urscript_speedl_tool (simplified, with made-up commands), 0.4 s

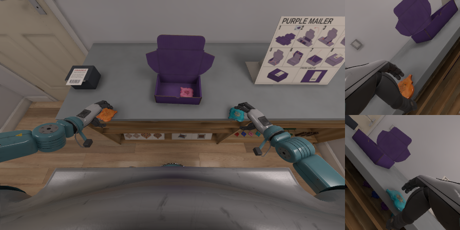R 328 504 242, -12 88 45, -23 -47 85, 87, tips 15 -4 124, 21 98 125, 4 98 125. L -319 500 248, 7 95 29, -24 30 -92, 73, tips 15 -3 124, 21 -91 125, 4 -90 126. Base. Head 0 63. Camera 1278, 0 89 45, 100 0 0

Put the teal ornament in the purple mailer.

right: speedl(in_tool([0.000, 0.000, 0.000, 0.00, 0.00, 0.00]), a=5)
right: rq_move(24)
right: set_thumb([0.000, 0.000, 0.000])
right: set_index([0.000, 0.000, 0.000])
right: set_middle([0.000, 0.000, 0.000])
left: speedl(in_tool([0.003, 0.017, 0.011, 0.38, 0.01, 0.01]), a=5)
left: rq_move(62)
left: set_thumb([0.000, 0.000, 0.000])
left: set_index([0.000, 0.000, 0.000])
left: set_middle([0.000, 0.000, 0.000])
set_base([0.000, 0.000, 0.000])
set_head([0.00, 0.00])
